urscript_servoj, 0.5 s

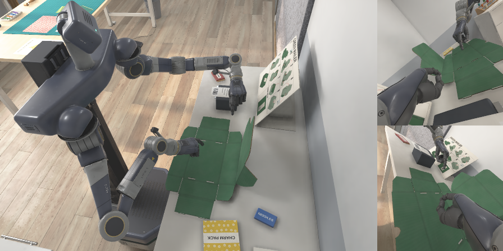R joints 52 53 -102 124 28 -62 34, 388 -21 51, 13 11 -99, 73 66 17, 0, tips 33 78 94, 28 111 121, 5 40 63, -10 37 59, -22 37 55. L joints 53 62 -63 53 112 -89 -86, 544 268 70, 7 -39 -92, -17 90 -40, 0, tips 33 -78 95, 29 -110 121, 6 -40 64, -10 -37 59, -22 -37 55. Torso joints 519. Base. Camera 592 -654 973, -20 64 -74, 97 21 -8
servoj([0.9040, 0.9292, -1.7717, 2.1713, 0.4958, -1.0785, 0.5978]) # right
rq_move(255) # right
set_thumb([0.033, 0.078, 0.094]) # right
set_index([0.028, 0.111, 0.121]) # right
set_middle([0.005, 0.040, 0.063]) # right
set_ring([-0.010, 0.037, 0.059]) # right
set_little([-0.022, 0.037, 0.055]) # right
servoj([0.9241, 1.0841, -1.0944, 0.9256, 1.9598, -1.5446, -1.5082]) # left
rq_move(255) # left
set_thumb([0.033, -0.078, 0.095]) # left
set_index([0.029, -0.110, 0.121]) # left
set_middle([0.006, -0.040, 0.064]) # left
set_ring([-0.010, -0.037, 0.059]) # left
set_little([-0.022, -0.037, 0.055]) # left
set_torso([0.519])
set_base([0.000, 0.000, 0.0000])

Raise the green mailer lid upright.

servoj([0.9407, 0.8656, -1.8440, 2.1551, 0.3804, -1.0504, 0.6257]) # right
set_index([0.028, 0.110, 0.121]) # right
set_little([-0.021, 0.037, 0.055]) # right
servoj([0.5701, 1.1795, -1.0205, 0.4934, 1.9481, -1.4726, -1.6415]) # left
set_thumb([0.033, -0.077, 0.095]) # left
set_index([0.028, -0.110, 0.121]) # left
set_little([-0.022, -0.038, 0.055]) # left
set_base([0.000, 0.000, -0.0003])
